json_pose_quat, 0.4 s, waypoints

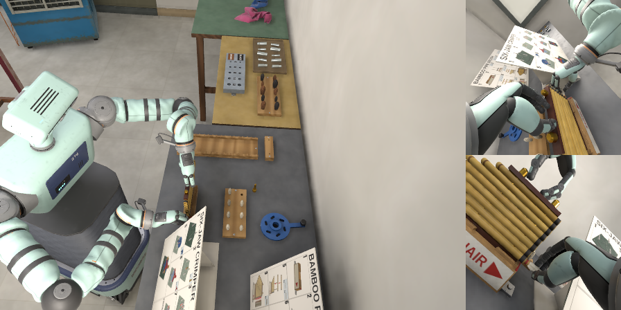R 544 34 63, 57 30 -76, 72 26 64, 5, tips 13 28 104, 18 46 105, 4 46 105. L 511 135 173, -4 4 -100, -64 77 5, 21, tips 13 -22 104, 18 -56 106, 3 -57 106. Base. Camera 837 -374 1063, -20 59 -78, 93 37 5
{"right": {"position": [0.544, 0.034, 0.063], "rotation": [0.162, 0.527, 0.777, 0.303], "gripper": 0.005, "thumb": [0.013, 0.028, 0.104], "index": [0.018, 0.046, 0.105], "middle": [0.004, 0.046, 0.105]}, "left": {"position": [0.511, 0.135, 0.173], "rotation": [0.010, 0.340, -0.940, -0.025], "gripper": 0.021, "thumb": [0.013, -0.022, 0.104], "index": [0.018, -0.056, 0.106], "middle": [0.003, -0.057, 0.106]}, "base": [0.000, 0.000, 0.000]}

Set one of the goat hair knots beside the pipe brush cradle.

{"right": {"position": [0.542, 0.039, 0.063], "rotation": [0.182, 0.532, 0.776, 0.287], "gripper": 0.000, "thumb": [0.014, 0.040, 0.100], "index": [0.017, 0.039, 0.102], "middle": [0.003, 0.043, 0.103]}, "left": {"position": [0.511, 0.135, 0.164], "rotation": [0.012, 0.339, -0.940, -0.033], "gripper": 0.027, "index": [0.019, -0.067, 0.107]}}
